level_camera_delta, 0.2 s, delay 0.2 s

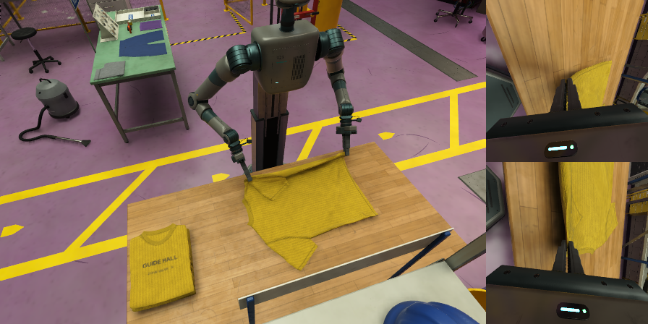R -10 1171 893, 37 75 -55, 7 -61 -79, 5. L 575 1173 1067, 4 76 -64, 32 -62 -72, 4. Base. Camera 1248, -3 75 66, 100 4 0

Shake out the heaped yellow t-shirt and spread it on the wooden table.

R489539534498501500502 L489538535499499499496 B500500500
